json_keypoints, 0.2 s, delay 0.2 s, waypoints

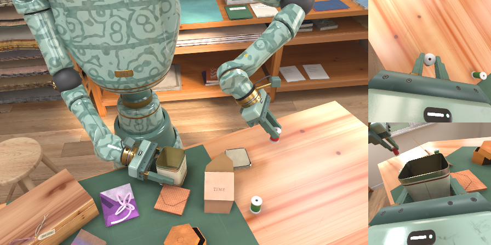R 431 141 39, 35 92 -17, 93 -36 -1, 76. L 367 445 101, 27 59 -76, 91 -41 0, 26. Camera 1002 176 727, -75 0 -67, 6 100 -6
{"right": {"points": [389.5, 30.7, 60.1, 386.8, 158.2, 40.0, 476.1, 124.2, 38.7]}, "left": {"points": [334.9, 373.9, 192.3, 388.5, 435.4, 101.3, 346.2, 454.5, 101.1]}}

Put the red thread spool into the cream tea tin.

{"right": {"points": [390.9, 29.8, 59.8, 391.0, 155.5, 39.0, 471.3, 126.2, 37.9]}, "left": {"points": [359.5, 294.6, 251.8, 396.8, 355.2, 154.7, 378.3, 363.0, 154.6]}}
